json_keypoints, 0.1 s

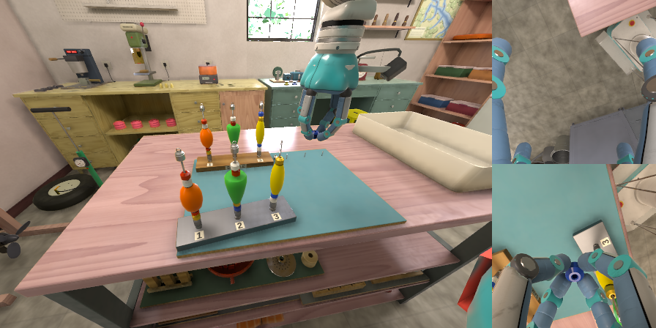R 334 -316 213, -1 0 -100, -2 100 0, 13, tips 0 -13 123, 14 0 123, 0 14 123, -13 0 123. L 476 258 404, 0 0 -100, 0 -100 0, 126, tips 0 73 123, 73 0 123, 0 -73 123, -73 0 123. Base. Head -32 34. Camera 151 -46 341, 70 -43 -57, -52 -85 0
{"right": {"points": [334.6, -315.3, 332.6, 334.1, -332.4, 212.6, 333.6, -299.0, 212.5], "thumb": [0.0, -13.3, 122.9], "index": [14.1, 0.0, 123.2], "middle": [0.0, 13.5, 123.4], "ring": [-12.8, 0.0, 123.4]}, "left": {"points": [475.9, 257.7, 523.6, 475.8, 184.7, 403.6, 475.4, 330.8, 403.6], "thumb": [0.0, 72.7, 123.1], "index": [72.8, 0.0, 123.1], "middle": [0.0, -72.8, 123.1], "ring": [-72.8, 0.0, 123.1]}, "base": [0.0, 0.0, 0.000], "head": [-0.551, 0.601]}

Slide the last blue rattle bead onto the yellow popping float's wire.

{"right": {"points": [339.4, -273.2, 351.3, 338.7, -288.6, 231.3, 338.2, -258.1, 231.2], "thumb": [0.0, -12.4, 122.4], "index": [12.0, 0.0, 122.5], "middle": [0.0, 11.6, 122.6], "ring": [-9.8, 0.0, 122.0]}, "left": {"points": [476.2, 258.0, 523.4, 476.0, 185.0, 403.4, 475.6, 331.1, 403.5]}, "head": [-0.549, 0.601]}
